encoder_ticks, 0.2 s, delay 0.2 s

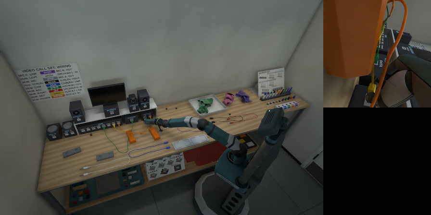R joints -14 63 58 -19 -61, 904 180 47, 82 -34 -46, 49 83 25, 3, tips 16 33 124, 18 57 125, 7 45 62. Torso joints 475. Base. Camera 18 1036 1282, 48 -59 -66, -76 -65 3
1894,2762,2713,1835,1358,3,16,33,124,18,57,125,7,45,62,475,0,0,2048

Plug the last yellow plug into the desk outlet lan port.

1897,2770,2642,1986,1365,0,18,48,119,19,44,120,7,45,63,475,0,0,2048
